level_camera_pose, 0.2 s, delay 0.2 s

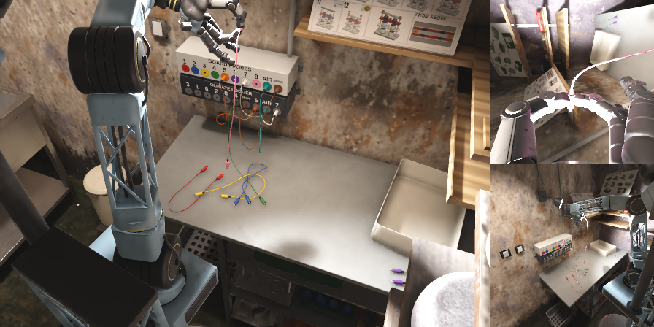R -18 534 1036, 91 39 -16, -35 91 21, 4, tips 0 -16 157, 30 95 176, 0 11 160, -30 94 176. Base. Camera 1239, -1 72 70, 100 2 0
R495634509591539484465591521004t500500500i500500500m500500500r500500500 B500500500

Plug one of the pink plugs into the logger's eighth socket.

R495634509591539484465591521000t500517488m500471479
